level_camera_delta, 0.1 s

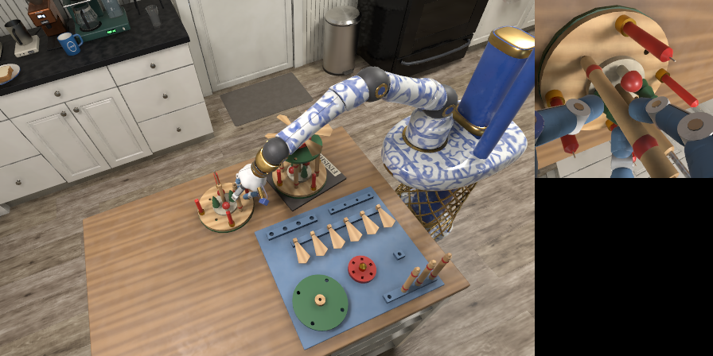R -172 903 642, -55 84 5, -83 -55 9, 21, tips 0 -26 146, 14 5 148, -13 6 148. Base. Camera 1033, -7 79 61, 100 8 0

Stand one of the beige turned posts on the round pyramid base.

R500505500500500500485t500500500i492498497m509499497 B500500500
